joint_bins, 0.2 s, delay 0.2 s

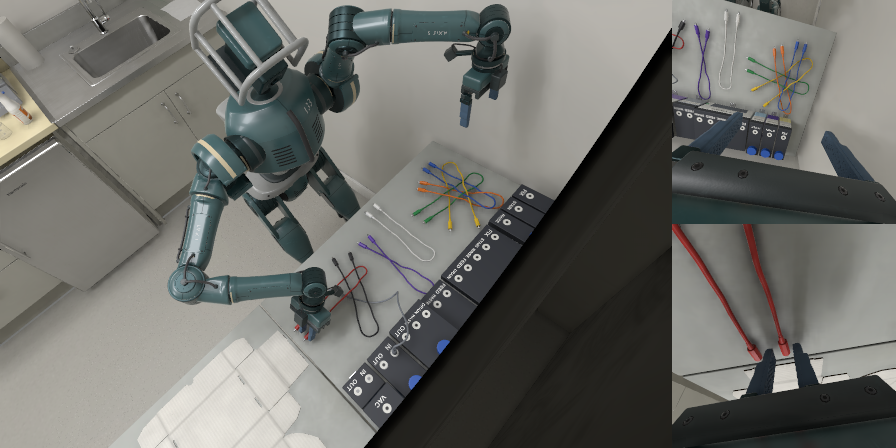R joints 71 55 -92 106 -122 97 -39, 428 -344 24, 2 -44 -90, 100 6 -1, 25. L joints 146 -17 136 80 35 85 143, 478 322 372, 0 0 -100, 0 100 0, 110. Torso joints 336. Base. Camera 842 -365 1039, -50 27 -82, 69 70 -19

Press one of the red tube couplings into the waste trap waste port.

128 128 128 127 128 127 128 59 128 128 128 128 128 128 128 255 128 128 128 128
